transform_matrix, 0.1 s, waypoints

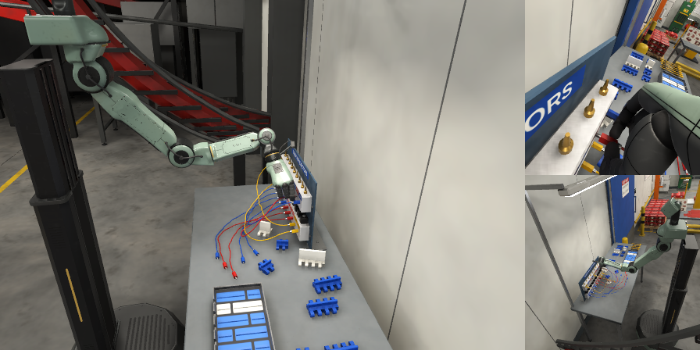R 763 -132 194, 26 2 -96, -3 -100 -3, 0, tips 22 41 129, 25 67 131, 8 54 76, -14 51 67. Base. Camera 388 -1327 885, 19 88 -43, 98 -21 1
matrix: 0.964 -0.033 0.265 0.763 -0.040 -0.999 0.021 -0.132 0.264 -0.031 -0.964 0.194; gripper: 0.000; thumb: 0.022 0.041 0.129; index: 0.025 0.067 0.131; middle: 0.008 0.054 0.076; ring: -0.014 0.051 0.067
base: 0.000 0.000 0.000

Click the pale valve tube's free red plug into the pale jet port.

matrix: 0.963 -0.029 0.268 0.765 -0.036 -0.999 0.022 -0.132 0.267 -0.031 -0.963 0.195; thumb: 0.024 0.053 0.123; index: 0.027 0.055 0.124
